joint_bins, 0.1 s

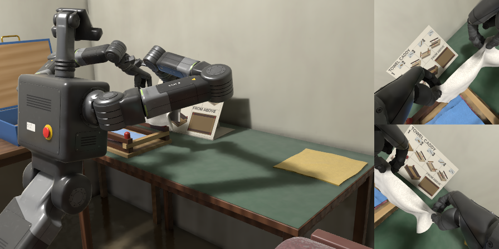R joints 113 41 -80 125 -112 91 -103, 466 -98 982, 7 1 -100, 99 10 7, 0, tips 18 43 122, 24 59 125, 6 58 125, -10 43 56, -22 41 51. L joints 115 40 -83 119 74 -83 66, 478 87 983, 0 -1 -100, -97 24 -1, 0, tips 16 -42 123, 24 -58 125, 6 -56 125, -10 -43 56, -22 -42 51. Torso joints 182. Base. Camera -670 -1135 1349, 73 62 -29, 64 -77 -3

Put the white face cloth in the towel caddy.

129 119 128 124 126 130 133 0 128 128 128 128 128 128 128 128 128 128 128 128 128 128 128 130 136 127 129 131 131 121 0 128 128 128 128 128 128 128 128 128 128 128 128 128 128 128 127 128 128 128
